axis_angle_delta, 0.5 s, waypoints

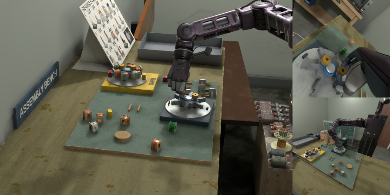R 432 -276 70, -1 1 -100, 2 100 1, 7, tips 15 25 90, 15 52 92, 5 38 53, -8 35 47, -19 35 43. Base. Camera 245 1136 734, 19 -88 -43, -97 -22 3

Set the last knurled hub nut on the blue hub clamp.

position: 0.0 0.0 0.1; gripper: 1.5; thumb: -0.1 -0.6 0.1; index: -0.1 0.6 0.0; middle: 0.0 0.0 0.0; ring: 0.0 -0.1 0.0; little: 0.0 0.0 0.0
base: 0.0 0.0 0.0
